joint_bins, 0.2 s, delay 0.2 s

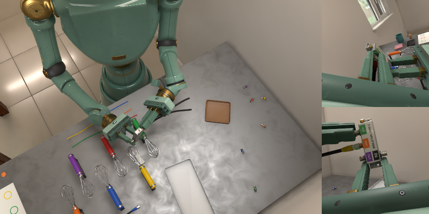R joints 18 10 -37 87 -5 20 2, 529 13 231, 72 62 31, 60 -78 18, 25. L joints 7 -4 -5 116 73 -56 -76, 504 53 296, 71 -70 2, -52 -55 -66, 11. Torso joints 403. Base. Camera 896 43 1337, -40 7 -92, 19 98 0

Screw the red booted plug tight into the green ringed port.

128 128 128 128 128 128 128 0 138 130 135 125 141 98 224 59 128 128 128 128
